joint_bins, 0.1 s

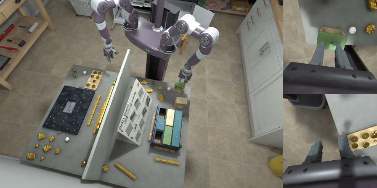R joints 11 27 47 113 -1 -8 65, 292 -234 151, 1 0 -100, 96 27 1, 43. L joints 86 30 47 117 -1 -14 112, 75 398 138, 0 0 -100, 29 -96 0, 30. Torso joints 921. Base. Camera 900 573 1255, -40 -29 -87, -63 78 3

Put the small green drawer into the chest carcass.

128 128 128 128 128 128 128 116 128 128 128 128 128 128 128 81 128 128 128 128
